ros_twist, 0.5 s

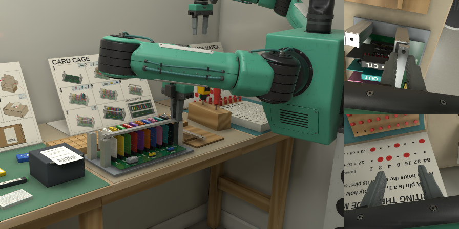R 683 -362 347, 0 0 -100, 21 98 0, 50. L 450 142 118, 0 2 -100, -98 22 1, 15. Base. Camera -333 1298 549, 54 -79 -29, -82 -58 3

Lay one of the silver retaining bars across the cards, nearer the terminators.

right_twist: {linear: {x: 0.000, y: 0.000, z: 0.000}, angular: {x: 0.00, y: 0.00, z: 0.00}}
right_gripper: {position: 0.050}
left_twist: {linear: {x: 0.002, y: -0.006, z: -0.002}, angular: {x: -0.06, y: 0.01, z: 0.05}}
left_gripper: {position: 0.000}
cmd_vel: {linear: {x: 0.000, y: 0.000}, angular: {z: 0.000}}
